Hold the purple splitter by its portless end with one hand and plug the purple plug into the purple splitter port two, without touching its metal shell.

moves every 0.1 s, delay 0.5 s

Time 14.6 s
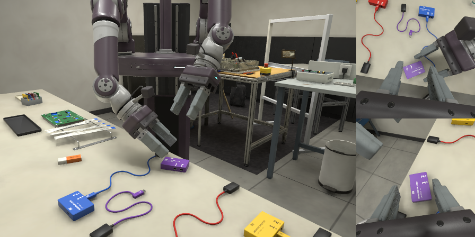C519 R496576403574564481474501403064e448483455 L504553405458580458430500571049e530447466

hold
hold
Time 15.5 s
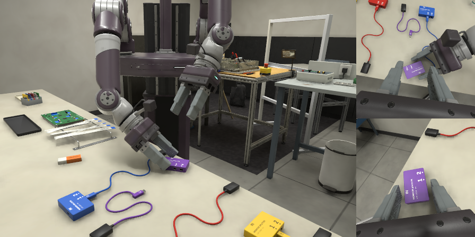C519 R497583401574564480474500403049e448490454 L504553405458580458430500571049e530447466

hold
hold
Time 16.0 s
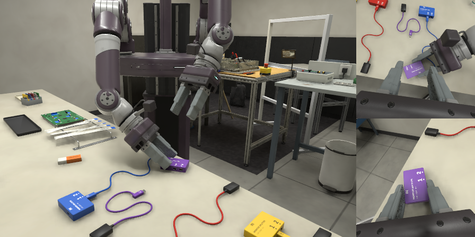C519 R497583401574565480474500403043e448490454 L504553405458581458430500571049e530447466

L490510487
L483517478
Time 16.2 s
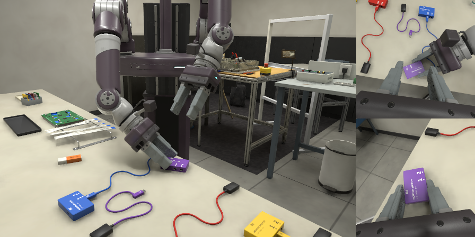C519 R497583401574564480474500403043e448490454 L504553405458580458430500571049e530447466

L478522471500499499500
L476525468
L476525467
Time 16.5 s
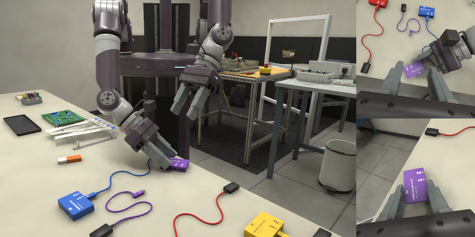C519 R497583401574564480474500403043e448490454 L504553404458580458430500571049e530448465

L476524469
L478522471
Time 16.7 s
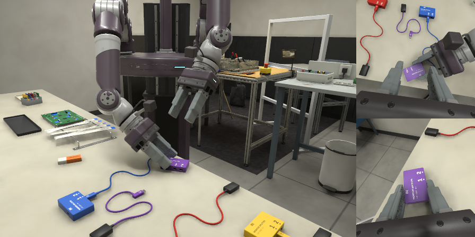C519 R497583401574564480474500403043e448490454 L501556401458581459430500571049e527453461

L481518475
L483515478
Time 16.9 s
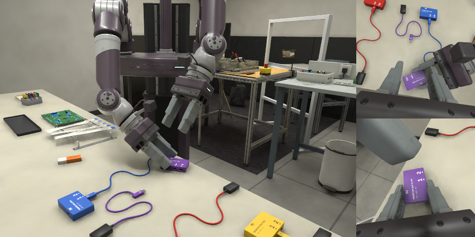C519 R497583401574564480474500403043e448490454 L496562394459581459429500571049e524460456

L485514480
L486513482
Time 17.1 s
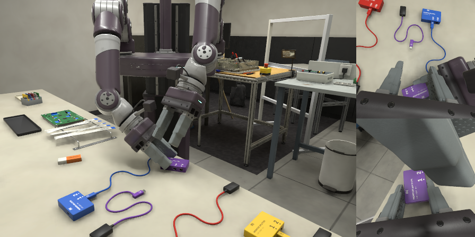C519 R497583401574564480474500403043e448490454 L491568386459582459429500571049e520468452

L489509486
L493505490
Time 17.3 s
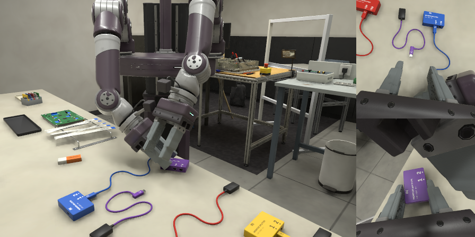C519 R497583401574564480474500403043e448490454 L487573380459582459429500571049e518475449

L497502495
hold
